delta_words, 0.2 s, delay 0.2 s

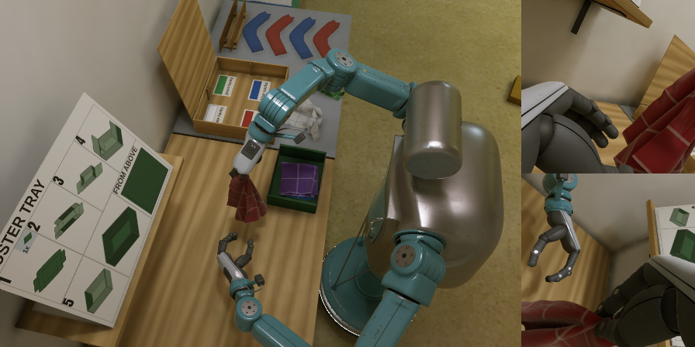R -49 888 541, -18 97 17, -58 4 -81, 0, tips 13 45 123, 22 50 126, 1 49 127. L -57 1058 419, 37 31 88, 92 0 -39, 33, tips 16 -23 124, 21 -71 125, 4 -71 125. Base. Camera 1256, 0 85 52, 100 0 0

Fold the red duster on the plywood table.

R right 3 down 1 away 2 tipaway 2 ccw 13 tipleft 1t506525487i497480490m503488493 L right 6 up 3 away 2 close 1t500500500i500500500m500500500
